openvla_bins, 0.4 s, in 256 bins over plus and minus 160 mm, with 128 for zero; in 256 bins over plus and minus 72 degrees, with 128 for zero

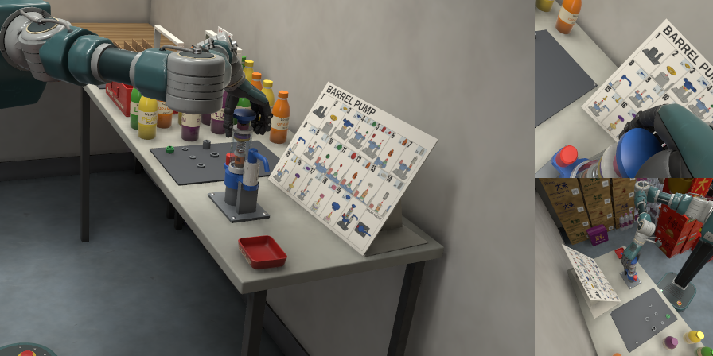R -58 -114 1644, -11 91 40, 75 -19 63, 61, tips 15 9 124, 21 85 126, 4 84 126, -13 84 122, -28 87 110. Base. Camera 763, 11 -91 -40

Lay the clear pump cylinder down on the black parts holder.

129 128 129 119 199 159 161 128 128 128 128 128 128 128 128 128 128 128 128 128 128 128 128 128 128
